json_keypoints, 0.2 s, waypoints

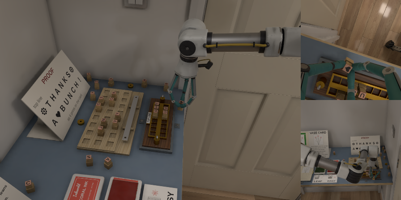R 469 -569 62, 0 0 -100, -20 98 0, 9, tips 0 -19 199, 5 4 199, -6 4 199. Base. Camera 234 145 691, 35 -68 -64, -87 -49 5
{"arm": {"points": [468.8, -568.7, 182.0, 471.8, -582.9, 62.0, 466.0, -554.6, 62.0], "thumb": [0.0, -18.9, 199.3], "index": [5.2, 4.2, 199.2], "middle": [-5.8, 3.9, 199.3]}, "base": [0.0, 0.0, 0.000]}

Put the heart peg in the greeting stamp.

{"arm": {"points": [489.3, -567.1, 235.6, 489.8, -569.3, 115.2, 497.3, -550.8, 116.6], "thumb": [0.0, -6.2, 195.3], "index": [-0.4, -5.4, 195.3], "middle": [-0.9, -4.5, 196.1]}}
